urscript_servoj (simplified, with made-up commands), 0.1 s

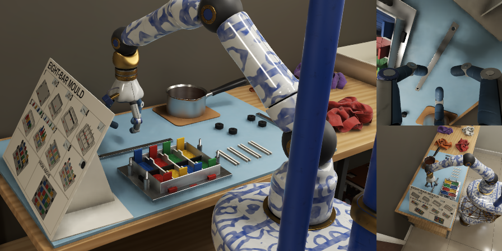R joints -15 41 0 78 -1 61 18, 590 139 78, 0 -1 -100, 100 -4 0, 50, tips 0 -33 134, 28 16 134, -29 17 134. Torso joints 446. Base. Camera -595 789 701, 74 -53 -41, -57 -82 4
servoj([-0.2635, 0.7151, -0.0016, 1.3679, -0.0138, 1.0580, 0.3102])
rq_move(166)
set_thumb([0.000, -0.033, 0.134])
set_index([0.028, 0.016, 0.134])
set_middle([-0.029, 0.017, 0.134])
set_torso([0.446])
set_base([0.000, 0.000, 0.0000])

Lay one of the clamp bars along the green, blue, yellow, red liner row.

servoj([-0.2608, 0.7183, -0.0018, 1.3898, -0.0138, 1.0326, 0.3077])
rq_move(176)
set_thumb([0.000, -0.028, 0.133])
set_index([0.024, 0.014, 0.133])
set_middle([-0.025, 0.014, 0.133])
